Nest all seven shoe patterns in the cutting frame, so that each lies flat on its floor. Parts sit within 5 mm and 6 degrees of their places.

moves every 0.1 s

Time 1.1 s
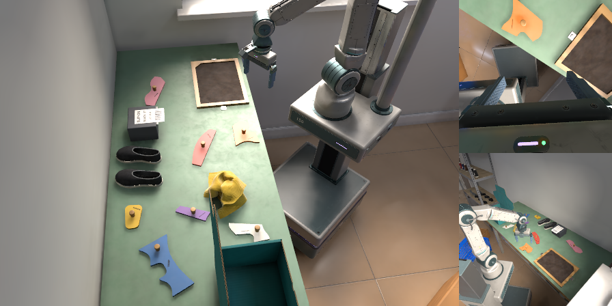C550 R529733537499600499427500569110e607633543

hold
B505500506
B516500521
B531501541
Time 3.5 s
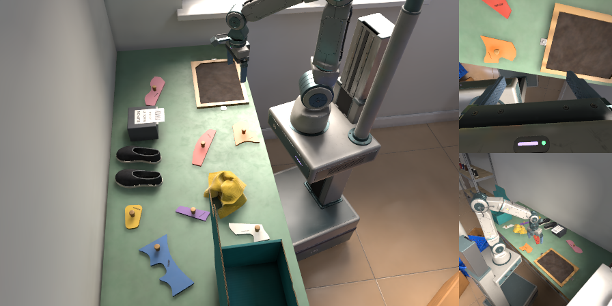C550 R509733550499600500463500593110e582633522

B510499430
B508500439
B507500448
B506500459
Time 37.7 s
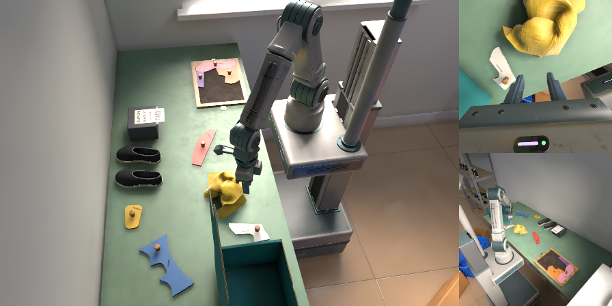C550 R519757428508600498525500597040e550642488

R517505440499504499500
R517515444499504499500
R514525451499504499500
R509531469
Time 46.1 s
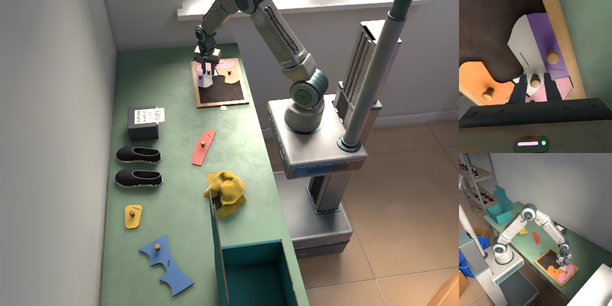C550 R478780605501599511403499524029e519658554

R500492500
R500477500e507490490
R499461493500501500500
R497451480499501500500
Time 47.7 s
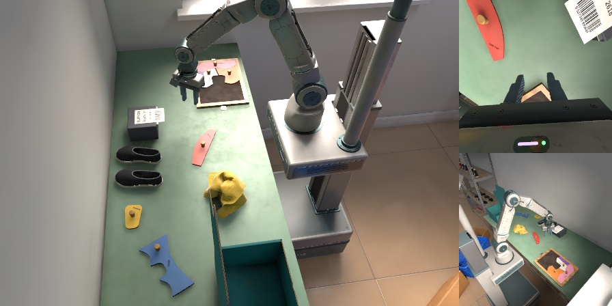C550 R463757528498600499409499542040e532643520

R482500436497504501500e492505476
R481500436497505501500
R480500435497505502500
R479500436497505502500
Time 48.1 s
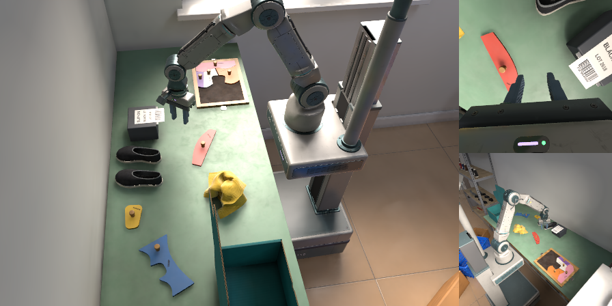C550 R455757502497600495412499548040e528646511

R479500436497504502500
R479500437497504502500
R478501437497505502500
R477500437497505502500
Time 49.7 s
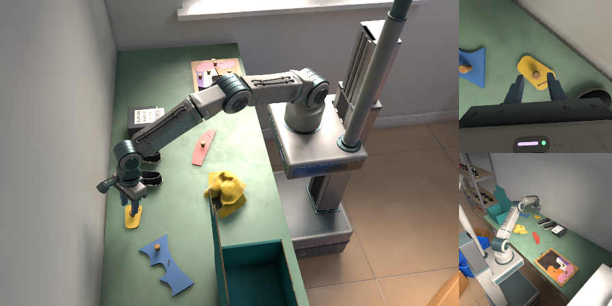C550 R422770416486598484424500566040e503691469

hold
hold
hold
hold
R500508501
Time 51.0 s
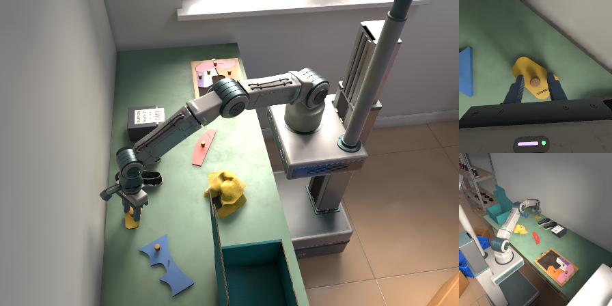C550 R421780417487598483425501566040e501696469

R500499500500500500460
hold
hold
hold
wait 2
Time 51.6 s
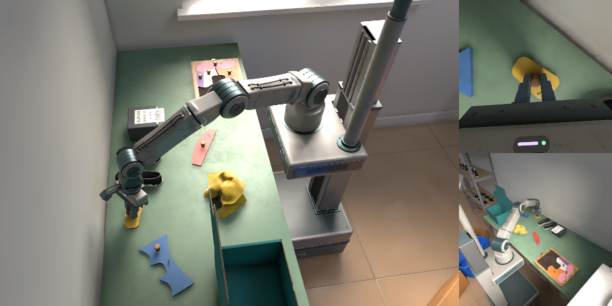C550 R421780417487598483425501566016e501696469

R500486500
R500469501
R501451502
R503445508
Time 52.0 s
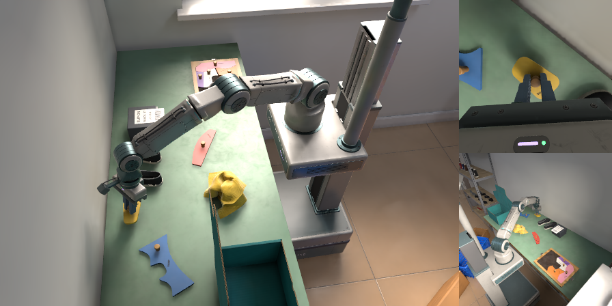C550 R422770417487598483425501566016e503691470

R509452524
R516465542
R521481555
R523491559
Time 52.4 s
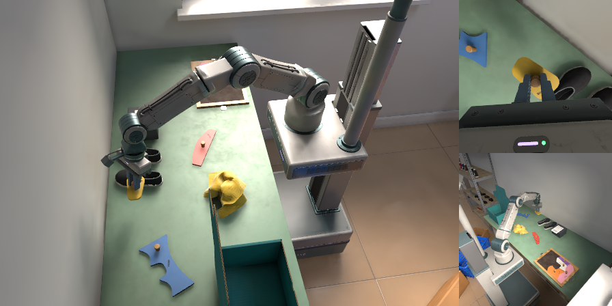C550 R427754432486598483425501566016e510671479

R524498560e522461528
R524499560
R524500561
R524500561
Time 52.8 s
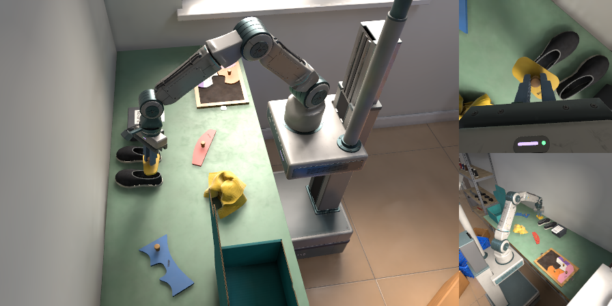C550 R437754456486598483425501566016e519657492

R524500561
R524500559501501500500
R524500560
R524499560
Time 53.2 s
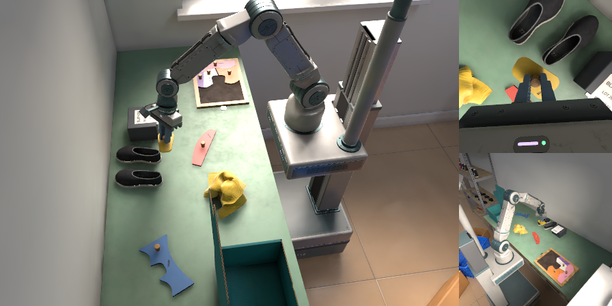C550 R446754481486598484426500567016e526648504

R524499560500500499500
R523500560
R523500560
R524500560
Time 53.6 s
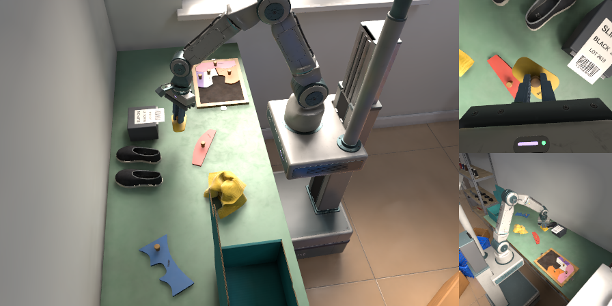C550 R456754505486598484425500567016e533643515

R524499560500501500500
R524500560
R523500560
R523500559
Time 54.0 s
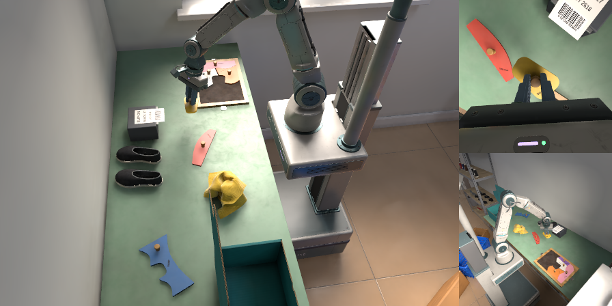C550 R466754530486598484426500567016e539640524

R523499559
R524500560
R524500560
R524500560
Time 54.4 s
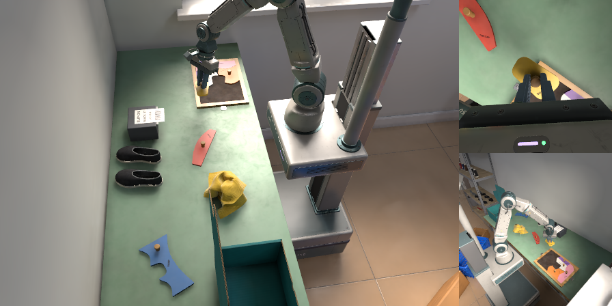C550 R475754555486598484426500567016e542639531

R523500560500501500500e497503517
R523501559
R523506559
R522513556
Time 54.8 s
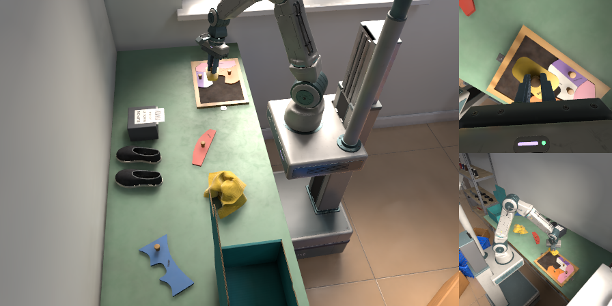C550 R485755579486598484427500568016e540641540

R516530541
R509545523
R504546509
R501536503
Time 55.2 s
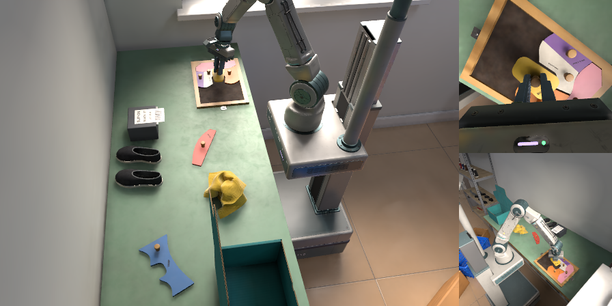C550 R489770591486598484427500568016e532648551

R500519500
R500507499
hold
hold
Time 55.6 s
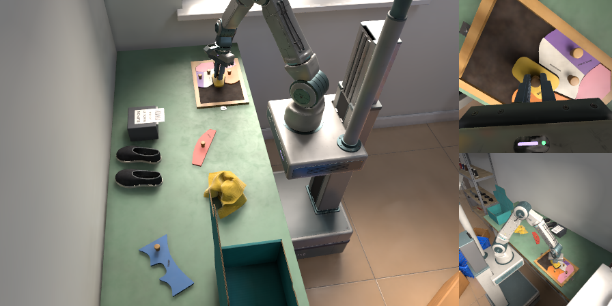C550 R490775591486598485427500568016e530651554

R500503501
R500506501
R500508501
R500507500
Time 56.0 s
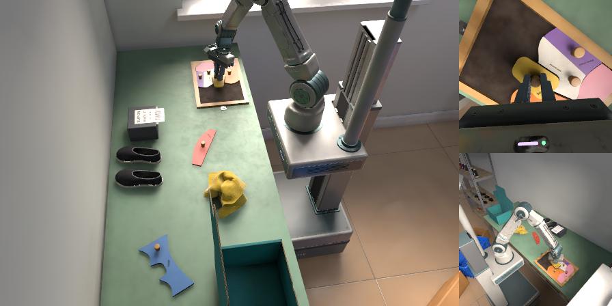C550 R489777591486598485427500568016e529652555

R500506500
R501505500
R501503502
R501501502
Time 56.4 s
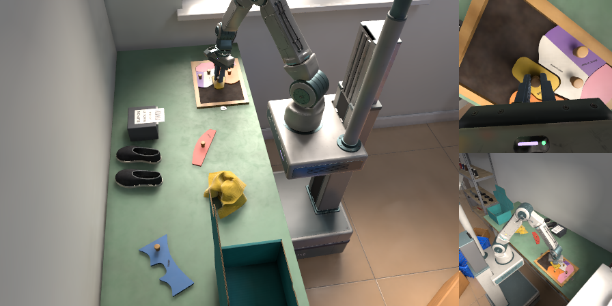C550 R490779592486598485427500568016e529653556

hold
R500500501
hold
hold
R500500500500500500513
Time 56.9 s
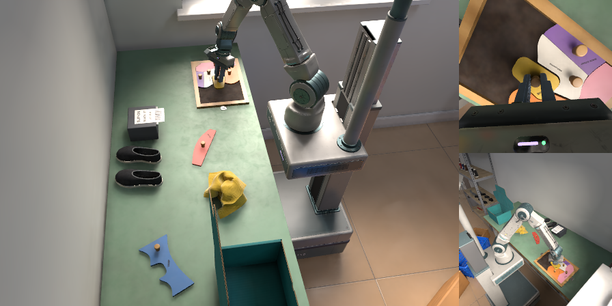C550 R490779592486598485427500568016e529653556

hold
hold
hold
R500498500
R500486498
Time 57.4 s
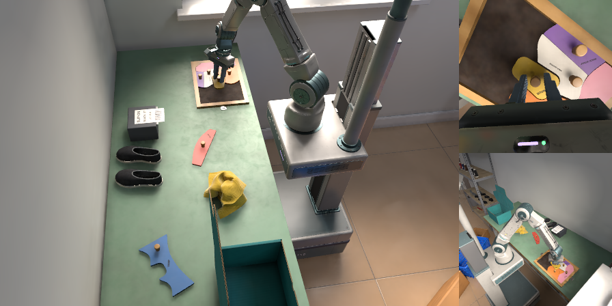C550 R490779592486598485427500568029e529653556

R498472492
R494467473500499500500
R490473453500497500511
R487484440500496500500
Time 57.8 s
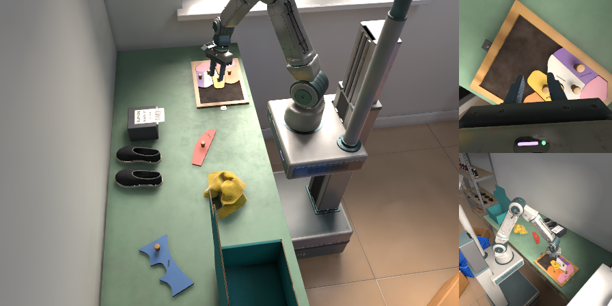C550 R487767579486598484425500566040e534646546

R486493436500496500500
R486498434500496500500
R486500434500496500500
R486500434500496500500e501496472
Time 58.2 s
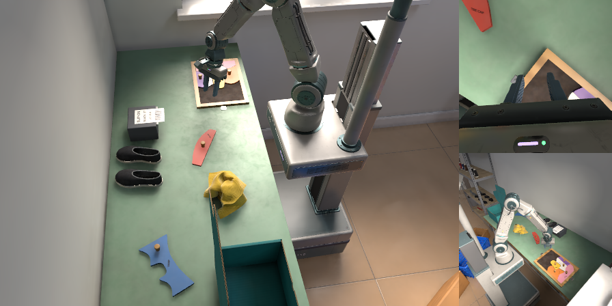C550 R481766552487598484421499562040e537641535

R486500435500496500500
R486500435499496500500
R486500435499496500500
R486500435500496500500
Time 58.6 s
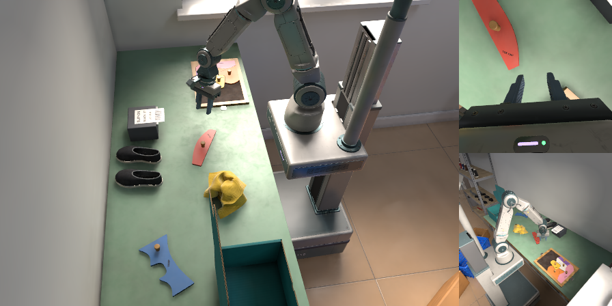C550 R476766525488598483418500557040e537641524

R486500434500496500500
R486499435500496500500
R486500435499496500500
R486500435500496500500
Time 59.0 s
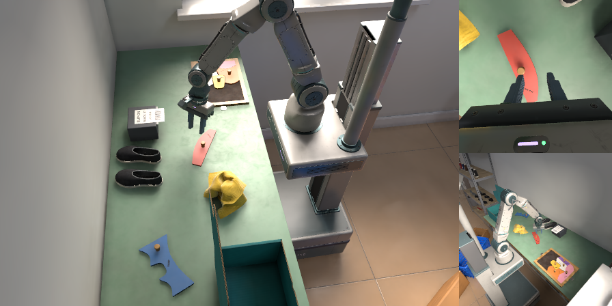C550 R470766498489598482415500553040e534642514

R486500435500497500500
R485500435500496501500
R486500435499496501500e490511468
R486500435499496500500
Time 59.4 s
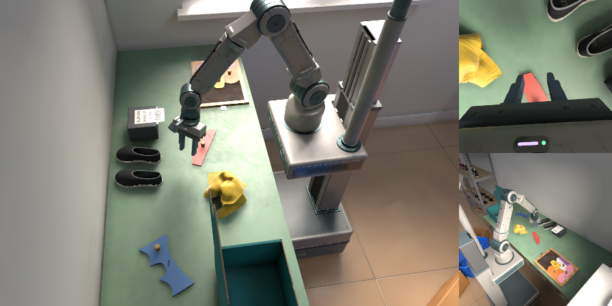C550 R464766472490598481412500548040e530646502

R486500434500496500500
R485501435500496500500
R486500434500496500500
R486500435499496500500
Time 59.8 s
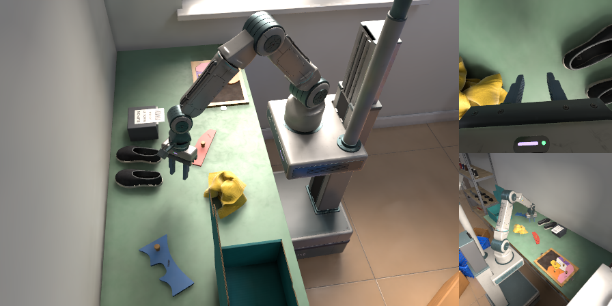C550 R459766445492598481410500543040e525653489

R486500435499496501500
R486500435499497501500
R486500434500497501500
R486500434500496500500
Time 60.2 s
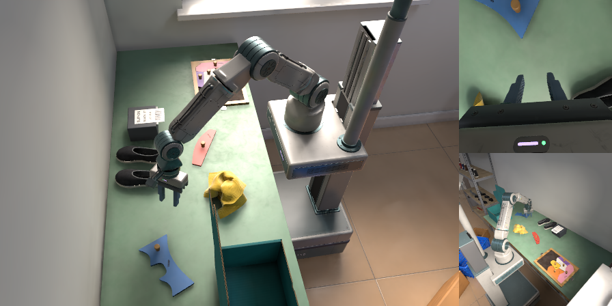C550 R453766418492598481408500539040e521664475

R486501435500496500500e490540464
R485501436499496500500e489546465
R487503438499496501500
R489508452
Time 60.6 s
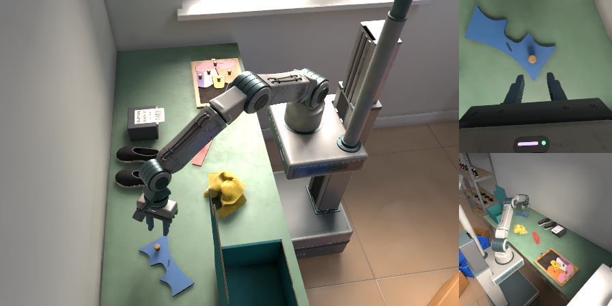C550 R448767392493598480406500533040e516682461

R492511468499498501500
R495507484
R498502494
hold
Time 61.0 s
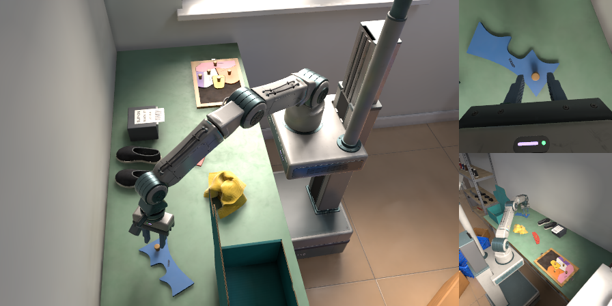C550 R446770386493598480405500532040e514693456

hold
hold
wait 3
R500500501
hold
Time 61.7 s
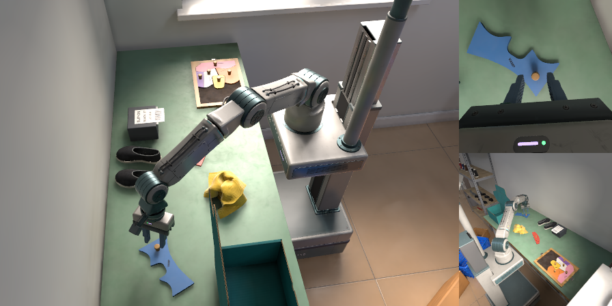C550 R446770386493598479405500532040e514693456

hold
hold
R500507500
R500515500500501499500
R501522501
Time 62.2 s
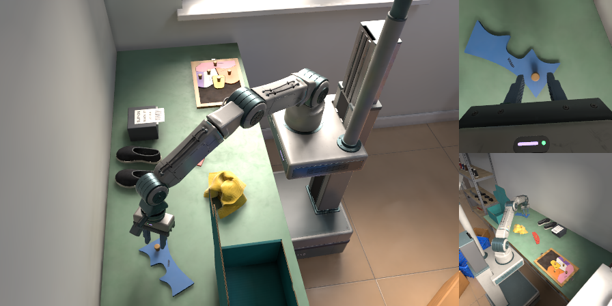C550 R446773386493598479405500533040e513694456

R500521501
R501517501
R500511500
hold
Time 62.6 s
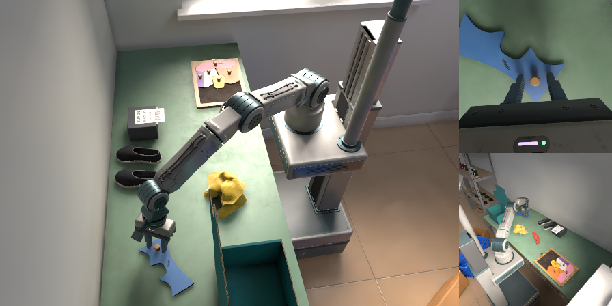C550 R446780387494598480406501533040e512697455

hold
R500500500500500500460
hold
hold
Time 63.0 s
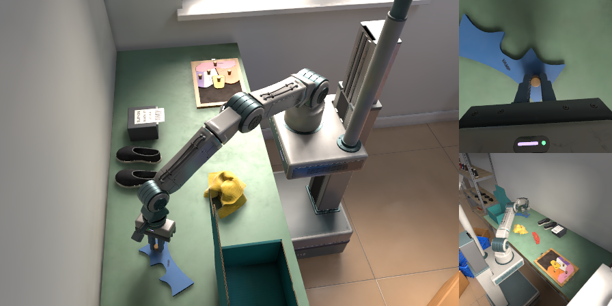C550 R446780387494598480406501533017e512697455

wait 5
R501500500
hold
hold
hold
R501487503
